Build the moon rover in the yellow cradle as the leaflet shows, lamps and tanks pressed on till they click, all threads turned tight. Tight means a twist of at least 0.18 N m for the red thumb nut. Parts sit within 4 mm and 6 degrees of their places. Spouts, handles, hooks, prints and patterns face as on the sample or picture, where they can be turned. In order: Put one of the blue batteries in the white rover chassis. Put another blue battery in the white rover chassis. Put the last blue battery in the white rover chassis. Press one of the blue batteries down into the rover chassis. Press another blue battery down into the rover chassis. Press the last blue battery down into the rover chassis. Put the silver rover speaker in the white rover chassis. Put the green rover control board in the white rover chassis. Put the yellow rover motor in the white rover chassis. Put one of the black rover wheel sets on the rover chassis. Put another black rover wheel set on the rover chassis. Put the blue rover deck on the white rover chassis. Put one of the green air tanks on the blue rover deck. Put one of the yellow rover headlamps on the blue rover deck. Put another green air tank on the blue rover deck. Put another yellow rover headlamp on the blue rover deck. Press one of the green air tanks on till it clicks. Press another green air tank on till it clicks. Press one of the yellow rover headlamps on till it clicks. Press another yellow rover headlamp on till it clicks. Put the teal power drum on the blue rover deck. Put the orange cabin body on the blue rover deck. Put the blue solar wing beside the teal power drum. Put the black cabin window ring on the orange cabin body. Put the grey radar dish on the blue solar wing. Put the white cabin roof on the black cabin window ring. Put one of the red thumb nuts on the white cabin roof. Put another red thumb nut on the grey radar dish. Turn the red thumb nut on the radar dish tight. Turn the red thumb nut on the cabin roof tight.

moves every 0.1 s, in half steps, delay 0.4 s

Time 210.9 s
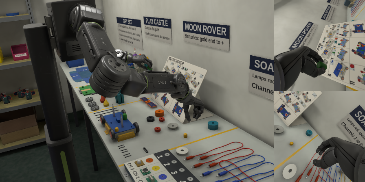C520 R543626490500600500585500553021t512522604i520556605m506556605r492534555l482533550e473557428 L502616639562575521426548547015t512475604i519448606m505447605r492464547l482465543e393560655

hold
hold
L489500477501504504500
L476504455499506510500
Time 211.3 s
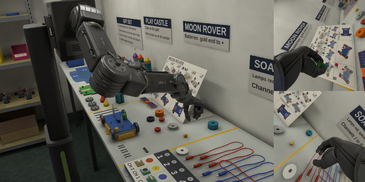C520 R543627490500600500585500553021t512522604i520556605m506556605r492534555l482533550e473557428 L497622636558579521423544547015t512475604i520448606m505447605r492464547l482465543e392559655

L459508423496508517500
L444510401495510521500
L436512386493512525500
L433512380494512527500
L433514376492512527500
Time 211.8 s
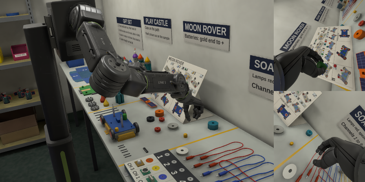C520 R543626490500600500585500553021t512522604i520556605m506556605r492534555l482533550e473557428 L495622632555581520423541548015t512475604i520448606m505447605r492464547l482465543e394556657

L433514376492512527500
L433514376492512527500
L433514376494510527500
L433514376494510527500e532548480
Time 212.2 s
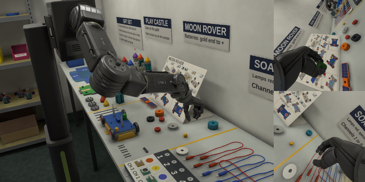C520 R543626490500600500585500553021t512522604i520556605m506556605r492534555l482533550e473557428 L484624613545588514421532552015t512475604i520448606m505447605r492464547l482465543e396555658

L433514376494510527500
L433514376494508527500
L433514376494508527500
L433518376494508527500
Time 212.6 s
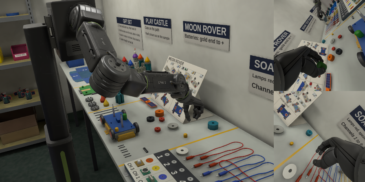C520 R543627490500600500585500553021t512522604i520556605m506556605r492534555l482533550e473557428 L473627592531595509419522555015t512475604i520448606m505447605r492464547l482465543e399561656

L435524378494508527500
L440542387493506525500e524570428
L446560400495504523500e521562431
L462564432496502517500
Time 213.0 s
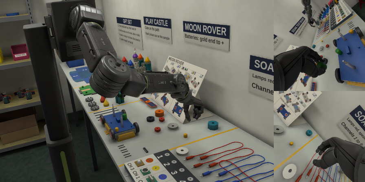C520 R543627490500600500585500553021t512522604i520556605m506556605r492534555l482533550e473557428 L461630572517598504420511558015t512475604i520448606m505447605r492464547l482465543e404572648

L476558461
L488540484
L493526495
hold
